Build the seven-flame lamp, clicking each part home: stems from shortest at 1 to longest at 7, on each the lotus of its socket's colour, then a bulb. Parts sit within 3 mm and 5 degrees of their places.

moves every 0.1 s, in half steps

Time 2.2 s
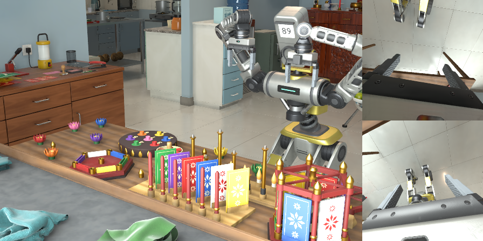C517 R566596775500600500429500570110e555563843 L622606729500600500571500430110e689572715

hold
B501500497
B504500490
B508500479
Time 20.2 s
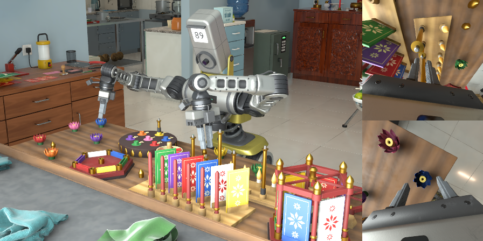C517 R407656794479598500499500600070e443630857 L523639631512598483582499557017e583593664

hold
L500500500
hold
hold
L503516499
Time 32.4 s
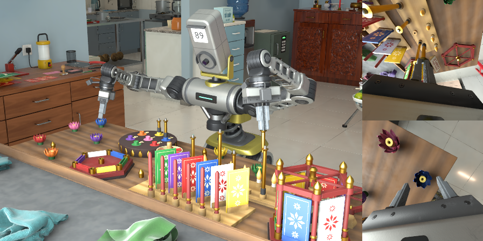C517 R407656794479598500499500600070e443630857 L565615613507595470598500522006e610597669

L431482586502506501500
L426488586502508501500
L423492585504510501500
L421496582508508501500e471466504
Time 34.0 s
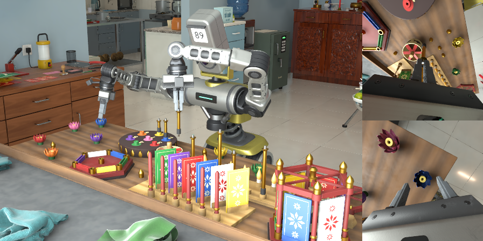C517 R407656794479598500499500600070e443630857 L497619681502599486599499512006e568575676

L421522571497490501500e417488536
L423524572496488501500e417492542
L428526570494488500500e419496547
L435528568494488500500e425500549
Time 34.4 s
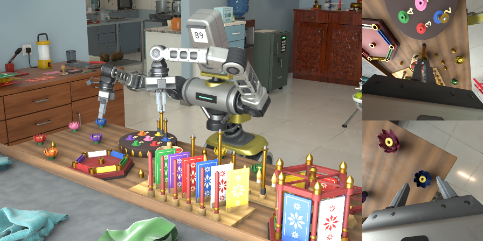C517 R407656794479598500499500600070e443630857 L481624696504598482598500521006e550574686

L450528556496490501500e440502542
L469526540496492499500
L485518522
hold
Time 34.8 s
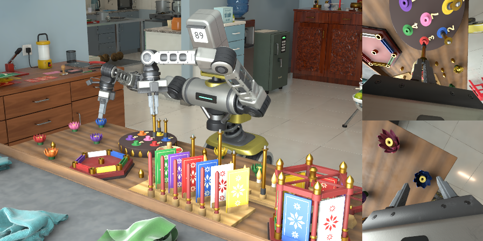C517 R407656794479598500499500600070e443630857 L475629704506598480597500526006e540574692

hold
hold
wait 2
L500508500
L500516500
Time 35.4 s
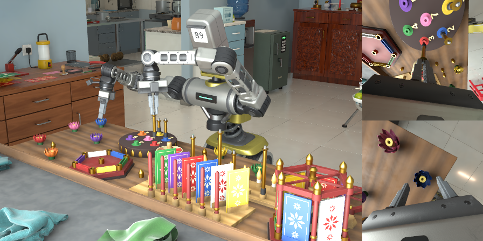C517 R407656794479598500499500600070e443630857 L475629704506598480597500526006e540574692

L500522500
L500524500
L500526500
L500528500
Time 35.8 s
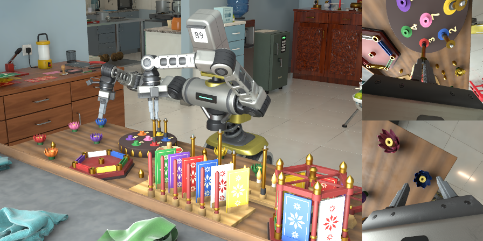C517 R407656794479598500499500600070e443630857 L475634704506598480597500526006e540576691

L500528500
L500536500500500500500
L501536498
L501536498
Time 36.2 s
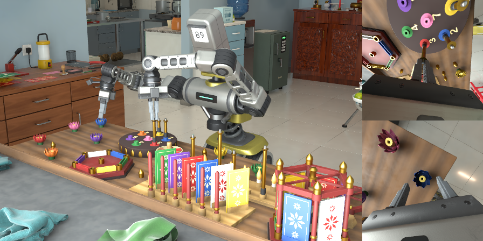C517 R408656795479598500499500600070e443630857 L475635704504598479596502526006e540576691

hold
hold
L501518498
L501504498
L500500500501500498500
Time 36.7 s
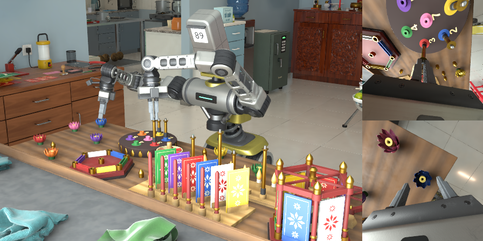C517 R407656794479598500499500600070e443630857 L475635704505598480597500526006e540576691

L500500500500500500511
hold
hold
hold
L500496500
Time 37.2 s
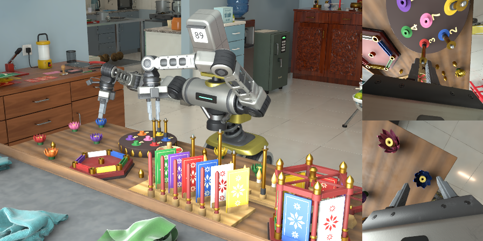C517 R407656794479598500499500600070e443630857 L475635704505598480597500526017e540576691

L500484500
L502470501
L513464488500494500500
L525466471504488501500
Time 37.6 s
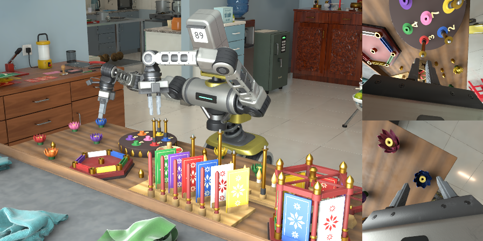C517 R407656794479598500499500600070e443630857 L476628702505598480596501529017e541575691

L550472450506482502500e555488471
L568478435508476503500e576490460
L579484429509470503500e585496454
L581488429511466504500e588504455
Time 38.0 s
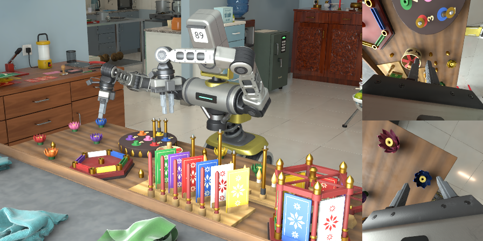C517 R407656794479598500499500600070e443630857 L491624688506599488588501547017e556573683

L580492431509464503500e588510462
L578494432509464505500e586514467
L573498433509464505500e582518472
L571498434508464507500e578520477
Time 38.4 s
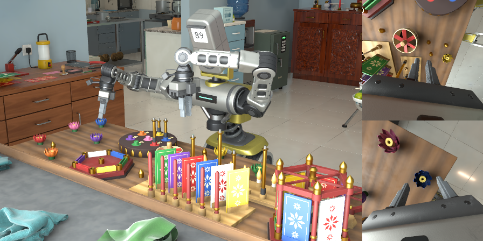C517 R407656794479598500499500600070e443630857 L508623673503600496572500569017e575576675

L568500435506464506500e574522482
L566500435505464508500e571526485
L564500434505464508500e568530488
L565502432505464508500e563530491
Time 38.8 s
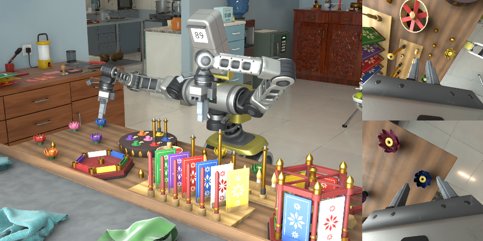C517 R407656794479598500499500600070e443630857 L522623659497600501551500586017e591582672

L565502428505464508500e558532493
L562504423505464510500e553532496
L562506418503464510500
L559506413503466510500
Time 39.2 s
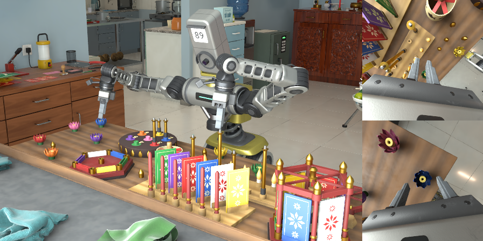C517 R407656794479598500499500600070e443630857 L535624642489599503526500596017e603589670

L555508407503468510500
L548512403501470509500
L533516403499474508500
L518518409499478508500
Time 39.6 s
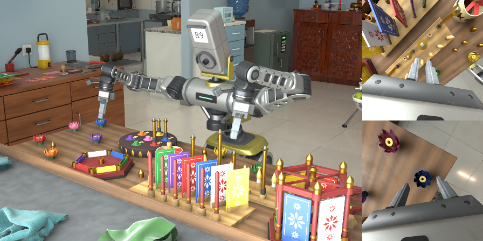C517 R407656794479598500499500600070e443630857 L544627621481598502505499600017e605594668

L504518431498486506500
L492518457499492504500
L490510480
hold
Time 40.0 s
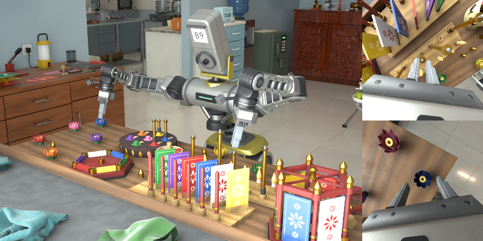C517 R407656794479598500499500600070e443630857 L544630613479598500500499600017e600595666

L498498499498500499500
hold
hold
hold
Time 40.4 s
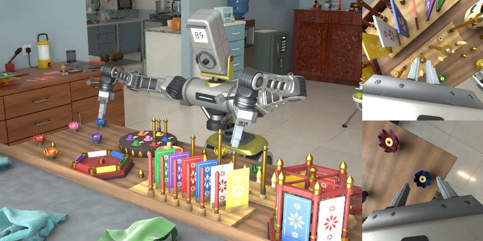C517 R407656794479598500499500600070e443630857 L544629613479598500500500600017e600595666

L496516501
L491532501
L494532500
L496520499
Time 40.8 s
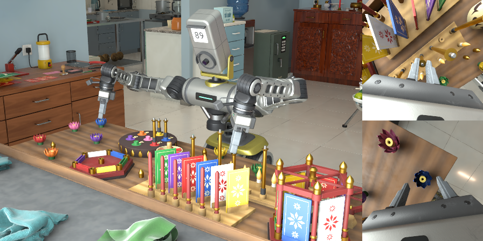C517 R407656794479598500499500600070e443630857 L542635613480598500500500600017e601597665

hold
hold
L499500502500500500483
hold
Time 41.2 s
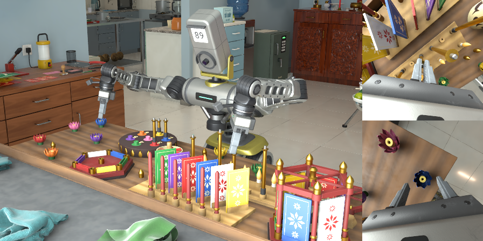C517 R407656794479598500499500600070e443630857 L542635613480598500500500600007e601597665

L500500500
hold
L500496500
L500476500
L499450504
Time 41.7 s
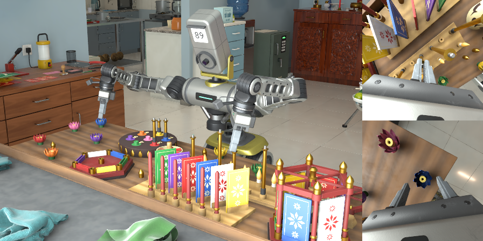C517 R407656794479598500499500600070e443630857 L542632613480598500500500600006e600597665

L500434523500502500500
L498428546501502498500
L483428564499504496500
L465430572499504496500
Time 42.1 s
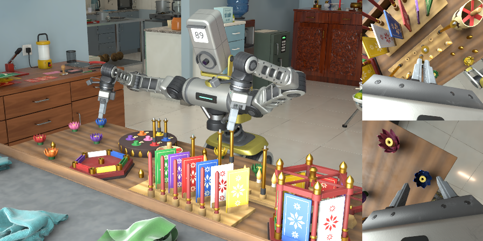C517 R407656794479598500499500600070e443630857 L541618622481598500501500600006e600591668

L449438575501504496500
L439448576501504496500
L427462573e458460515
L419468571501502498500e453462517
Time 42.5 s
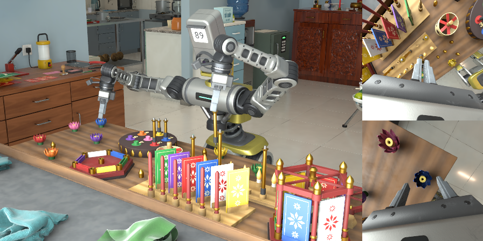C517 R407656794479598500499500600070e443630857 L526606640484599500504500600006e593583671

L415476569e446466514
L412484566500502500500e440472514
L409492563e437476515
L408494565500500500500e432478518
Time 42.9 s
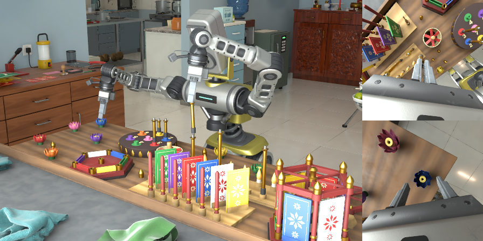C517 R407656794479598500499500600070e443630857 L509603652484599500505500600006e581577675

L407500564e429482519
L407506562e429486521
L407510562501498503500e430490523
L409512563
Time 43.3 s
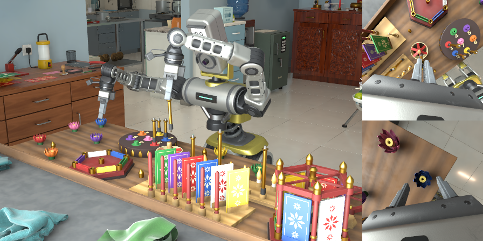C517 R407656794479598500499500600070e443630857 L487604668484599501504500600006e565573679

L411516563501498503500
L412520566499496504500
L416524567
L418528573501498504500
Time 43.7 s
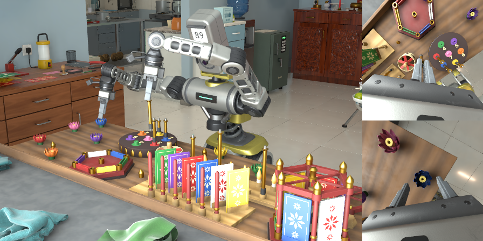C517 R407656794479598500499500600070e443630857 L468609683483598500502501600006e549574686

L426534575e441506538
L433538578501498504500
L450542580
L466546577499498502500
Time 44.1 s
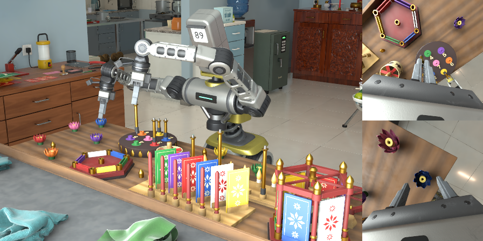C517 R407656794479598500499500600070e443630857 L455618700480598500500500600006e538575694

L485542558499498502500
L500534536
L503518514
L501506503502500501500
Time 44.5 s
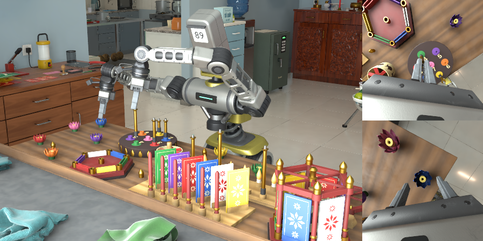C517 R407656794479598500499500600070e443630857 L454624707479598499500501600006e537575695

L500500500
hold
hold
L500508500
L499518502
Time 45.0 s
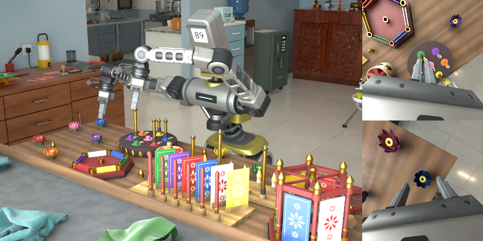C517 R407656794479598500499500600070e443630857 L454624707479598500500500600006e537575695

L500522500
L500522500
L500526500
L500530500
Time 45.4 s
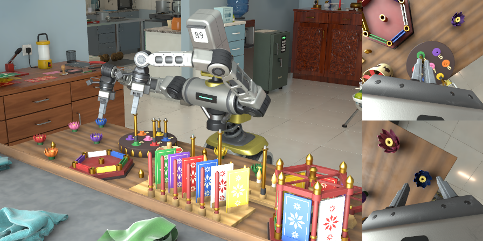C517 R407656794479598500499500600070e443630857 L454629707479598500500500600006e537576693

L500530500
L501538503
L501540503
hold
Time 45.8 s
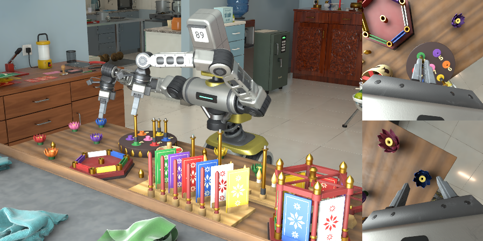C517 R408656795479598500499500600070e443630857 L454630707477597500499500600006e538576692

hold
L501520503
L501504503
L501500503
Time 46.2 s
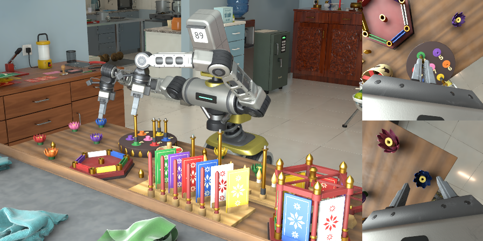C517 R407656794479598500499500600070e443630857 L454630707479598500500500600006e537577693

L501500503501500498511
hold
hold
hold
L500498500
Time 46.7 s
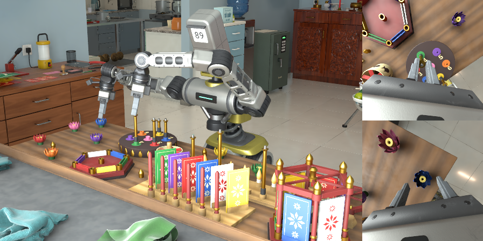C517 R407656794479598500499500600070e443630857 L455630707479598500499500600017e537577693

L500484500
L503470497e507486511
L516462485e518482502
L531464469
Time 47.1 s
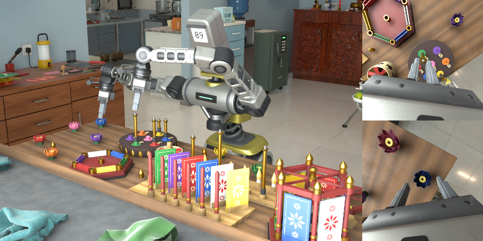C517 R407656794479598500499500600070e443630857 L457623705479598500499500600017e539574694

L548468445
L563476427
L570482417
L570488417
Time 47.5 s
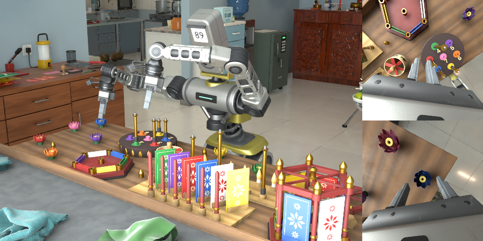C517 R407656794479598500499500600070e443630857 L470618689479598500499500600017e551573685

L570492417
L570496417e567508469
L570500417e565510473
L569500416
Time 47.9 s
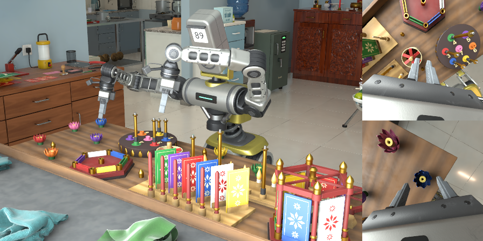C517 R407656794479598500499500600070e443630857 L485618671479598500500500600017e566575677

L569502414
L569506414
L569508416
L566512418e547520483
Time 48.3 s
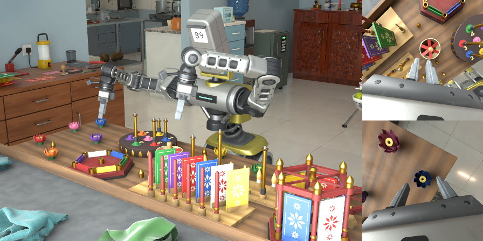C517 R407656794479598500499500600070e443630857 L500619653479598500500499600017e578580671

L563516421e541520487
L556518429498500499500
L539522450
L523522472
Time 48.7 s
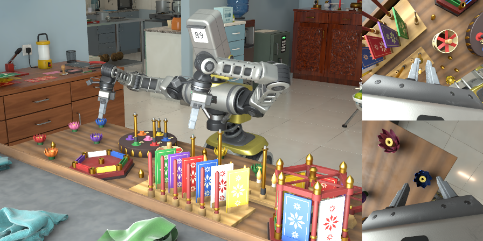C517 R407656794479598500499500600070e443630857 L510623640479598500500500600017e586585669

L509516488
L501506496
hold
hold
hold
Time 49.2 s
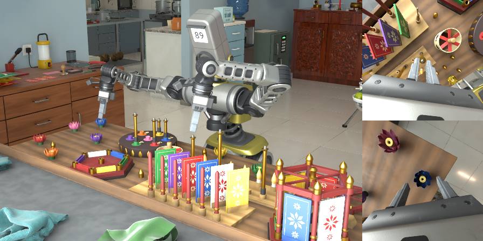C517 R407656794479598500499500600070e443630857 L511624639479598500500500600017e587586668

L496514501
L493530502
L496530501
L498520499
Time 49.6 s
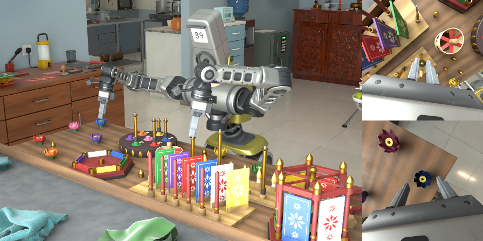C517 R407656794479598500499500600070e443630857 L510629639479598500500500600017e587588667

L498510499
hold
hold
L500500500500500500483
hold
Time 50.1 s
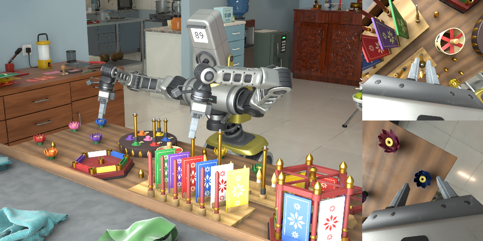C517 R407656794479598500499500600070e443630857 L510630639479598500500500600009e587588667

hold
hold
L499496502
L500474500
L501450503
